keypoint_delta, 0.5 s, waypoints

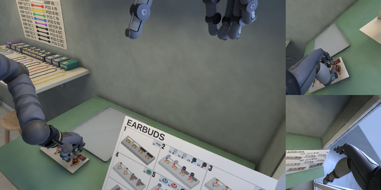R 47 36 234, 0 100 0, 93 0 37, 96, tips 15 -12 123, 21 106 124, 4 106 125, -13 107 122, -28 104 102. L -231 575 504, 0 100 0, -48 0 -88, 1, tips 17 -34 106, 18 -56 108, 6 -44 69, -9 -41 62, -21 -40 56. Base. Camera 618, 3 49 87, 100 -6 0

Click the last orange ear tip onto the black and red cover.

R500500500 L500506500502499504498499496t501499500i501503498m500500501r499500499l500500501 B500500500
